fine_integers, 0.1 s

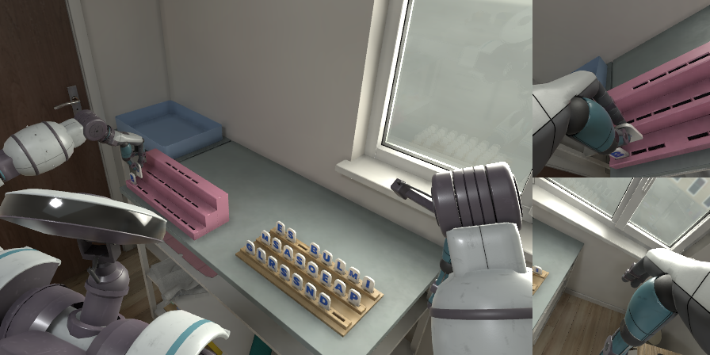R 379 -579 1247, 1 0 -100, 87 -50 1, 119, tips 21 -14 152, 30 130 154, 6 130 155. L 813 506 959, 9 -2 -100, -98 15 -9, 0, tips 22 -48 153, 26 -68 155, 9 -56 79. Camera -183 -473 1738, 77 34 -53, 41 -91 1
37921,-57894,124747,27145,15713,108,11900,2135,-1362,15190,2992,12961,15360,578,13027,15451,81300,50610,95896,-20034,23429,-1148,0,2242,-4767,15293,2585,-6786,15485,867,-5597,7888

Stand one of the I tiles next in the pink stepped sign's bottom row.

37947,-57931,124746,27150,15714,104,11900,2124,-1353,15192,2996,12954,15362,572,13023,15453,81771,52313,95709,-20019,23358,-1123,13,2595,-6378,14761,2785,-5160,14857,869,-5607,7891
